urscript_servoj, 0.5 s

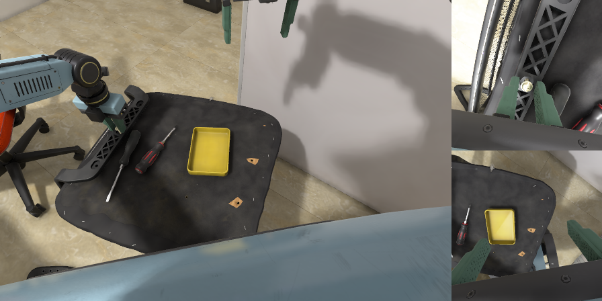R joints 94 29 -86 81 93 -97 52, 521 -156 843, 0 0 -100, 0 -100 0, 110. L joints 76 27 -104 60 88 -65 -166, 551 229 581, 1 0 -100, -36 -93 -1, 23. Torso joints 94. Camera 89 -12 1111, 52 -9 -85, -18 -98 0
servoj([1.6430, 0.5085, -1.5005, 1.4096, 1.6160, -1.6845, 0.9055]) # right
rq_move(0) # right
servoj([1.3213, 0.4699, -1.8201, 1.0474, 1.5421, -1.1385, -2.8985]) # left
rq_move(202) # left
set_torso([0.094])

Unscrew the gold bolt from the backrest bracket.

servoj([1.3186, 0.4694, -1.8142, 1.0468, 1.5354, -1.1429, -2.7808]) # left
rq_move(255) # left
